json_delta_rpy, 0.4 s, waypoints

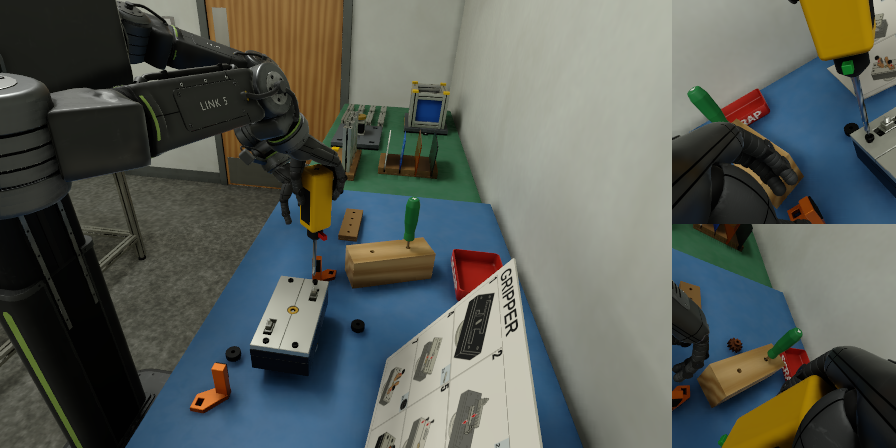R 521 -12 274, 1 -1 -100, 70 71 0, 36, tips 11 13 104, 17 62 105, 3 63 106, -11 63 103, -23 58 92. L 466 88 158, 0 -26 -97, -100 -1 0, 28, tips 13 -19 105, 20 -59 105, 5 -59 106, -8 -34 56, -18 -33 50. Base. Camera 646 -591 570, -13 85 -51, 99 16 3

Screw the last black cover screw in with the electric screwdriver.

{"right": {"position": {"x": -1.0, "y": -1.5, "z": -3.8}, "rotation": {"roll": -0.2, "pitch": -1.2, "yaw": 0.0}, "grip": 0.26, "thumb": {"thumb_x": 2.0, "thumb_y": 33.0, "thumb_z": -11.0}, "index": {"index_x": 0.4, "index_y": -16.6, "index_z": -4.0}, "middle": {"middle_x": 0.4, "middle_y": -9.2, "middle_z": -2.7}, "ring": {"ring_x": 0.6, "ring_y": -7.4, "ring_z": -1.2}, "little": {"little_x": 0.1, "little_y": -0.1, "little_z": 0.0}}, "left": {"position": {"x": -0.5, "y": -0.6, "z": 0.2}, "rotation": {"roll": 0.0, "pitch": -0.2, "yaw": -0.4}, "grip": 0.35, "thumb": {"thumb_x": 0.1, "thumb_y": 0.3, "thumb_z": 0.0}, "index": {"index_x": 0.0, "index_y": -0.2, "index_z": 0.0}, "middle": {"middle_x": 0.0, "middle_y": -0.2, "middle_z": 0.1}, "ring": {"ring_x": 0.0, "ring_y": 0.0, "ring_z": -0.7}, "little": {"little_x": 0.2, "little_y": 0.8, "little_z": -0.4}}, "base": {"forward": -0.2, "left": -0.3, "turn_left": 0.0}}
